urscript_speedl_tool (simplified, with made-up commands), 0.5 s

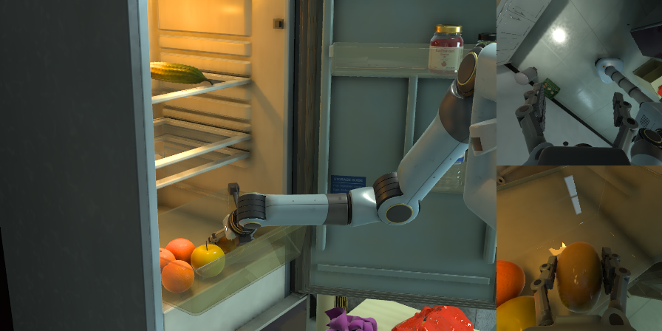R -57 663 1493, -28 63 72, 93 0 36, 74. L 209 81 318, 0 100 0, -11 0 99, 104. Camera 700, 0 30 96, 100 0 0

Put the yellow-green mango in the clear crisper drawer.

right: speedl(in_tool([0.001, 0.000, -0.003, 0.00, 0.00, 0.00]), a=5)
right: rq_move(40)
left: speedl(in_tool([0.000, 0.000, 0.000, 0.00, 0.00, 0.00]), a=5)
left: rq_move(0)
